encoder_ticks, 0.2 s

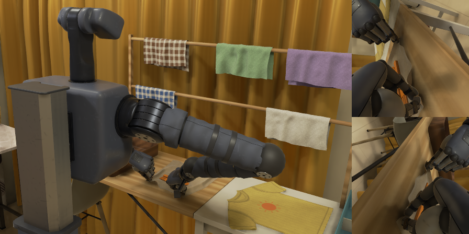R joints 50 70 -96 131 10 -28 3, 387 -176 20, 55 -7 -83, 11 99 0, 0, tips 15 41 123, 16 56 124, 7 45 65, -10 43 58, -22 41 52. L joints 86 29 -130 118 0 -29 39, 428 0 21, 55 -8 -83, 14 99 0, 0, tips 15 -40 123, 16 -55 124, 7 -45 65, -10 -42 58, -22 -42 52. Torso joints 702. Base. Camera -715 -689 680, 86 43 -28, 46 -89 4
2619,2847,954,3542,2163,1730,2082,0,15,41,123,16,56,124,7,45,65,-10,43,58,-22,41,52,3032,2374,572,3387,2048,1715,2495,0,15,-40,123,16,-55,124,7,-45,65,-10,-42,58,-22,-42,52,702,0,0,2048

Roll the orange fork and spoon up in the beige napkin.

2697,2846,901,3540,2328,1735,2013,0,16,43,122,16,54,124,7,45,65,-10,43,57,-22,41,52,3086,2346,539,3382,2144,1770,2507,0,15,-42,123,16,-52,123,7,-45,65,-10,-42,58,-21,-41,51,702,0,0,2048
